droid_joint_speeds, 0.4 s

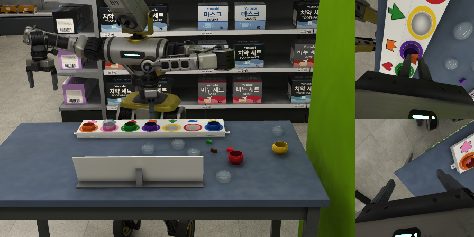R joints 143 77 -126 122 -72 98 -135, 331 -330 173, 0 0 -100, 4 100 0, 110. L joints 103 51 -98 130 97 -86 12, 325 165 91, -1 0 -100, 92 40 0, 20. Torso joints 371. Base. Camera 1926 822 779, -88 -30 -38, -31 95 -2

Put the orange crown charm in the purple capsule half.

[0.00, 0.00, 0.00, 0.00, 0.00, 0.00, 0.00, 0.00, -0.08, -0.07, -0.02, 0.06, -0.10, 0.06, -0.14, 0.85, 0.000, 0.000, 0.000, 0.000]
